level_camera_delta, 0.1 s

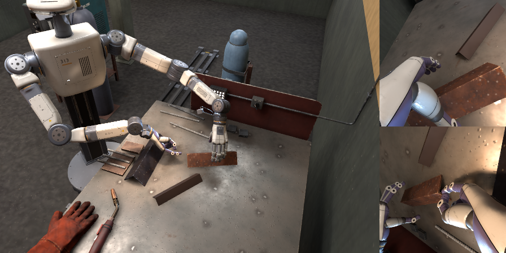R -41 980 964, 93 9 35, 9 88 -46, 0, tips 33 78 94, 29 110 121, 5 41 64, -10 38 59, -22 37 55. L 128 1021 940, -16 99 -3, -9 2 100, 96, tips 15 18 119, 21 -112 120, 4 -113 121, -13 -113 118, -28 -111 97. Base. Camera 1091, 1 68 74, 100 -2 0

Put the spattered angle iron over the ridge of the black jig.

R501507501t500500500i500500500m500500500r500500500l500500501 L500502502500500501500t500500500i500501500m500500500r500500500l500500500 B500500500
